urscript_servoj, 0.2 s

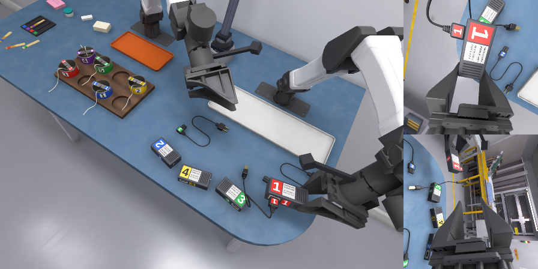R joints 57 23 92 -11 99 102, 378 225 244, 64 72 -24, 28 7 96, 40. L joints -37 30 67 76 68 67, 449 463 144, 31 -24 -92, -94 -25 -25, 45. Camera 731 338 687, -46 -24 -85, -55 83 6
servoj([0.9981, 0.4020, 1.6127, -0.1945, 1.7201, 1.7740]) # right
rq_move(119) # right
servoj([-0.6397, 0.5247, 1.1776, 1.3316, 1.1835, 1.1710]) # left
rq_move(103) # left

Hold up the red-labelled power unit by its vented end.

servoj([-0.6495, 0.6199, 1.1806, 1.3349, 1.2296, 1.2641]) # left
rq_move(137) # left
